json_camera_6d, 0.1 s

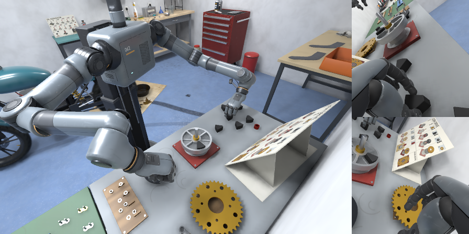R -42 188 518, 7 75 66, 98 -18 11, 20, tips 17 21 124, 26 72 125, 6 44 75, -13 40 66. L 317 -15 959, 3 77 64, 64 -51 57, 11, tips 16 -28 123, 25 -67 125, 6 -44 70, -13 -40 62. Base. Camera 668, -6 -75 -66
{"right": {"position": [-0.042, 0.188, 0.518], "rotation": [-0.207, -0.633, 0.746, 0.976, -0.185, 0.114], "gripper": 0.020, "thumb": [0.017, 0.021, 0.124], "index": [0.026, 0.072, 0.125], "middle": [0.006, 0.044, 0.075], "ring": [-0.013, 0.040, 0.066]}, "left": {"position": [0.317, -0.015, 0.959], "rotation": [-0.767, -0.394, 0.507, 0.641, -0.508, 0.575], "gripper": 0.011, "thumb": [0.016, -0.028, 0.123], "index": [0.025, -0.067, 0.125], "middle": [0.006, -0.044, 0.070], "ring": [-0.013, -0.040, 0.062]}, "base": [0.000, 0.000, 0.000]}

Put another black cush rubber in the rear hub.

{"right": {"position": [-0.042, 0.188, 0.518], "rotation": [-0.207, -0.633, 0.746, 0.976, -0.185, 0.114], "gripper": 0.020, "thumb": [0.017, 0.021, 0.124], "index": [0.025, 0.072, 0.125], "middle": [0.006, 0.044, 0.074], "ring": [-0.013, 0.040, 0.066]}, "left": {"position": [0.316, -0.019, 0.955], "rotation": [-0.769, -0.392, 0.504, 0.638, -0.510, 0.577], "gripper": 0.000, "thumb": [0.018, -0.035, 0.122], "index": [0.024, -0.059, 0.124], "middle": [0.006, -0.044, 0.067], "ring": [-0.013, -0.040, 0.060]}, "base": [0.000, 0.000, 0.000]}
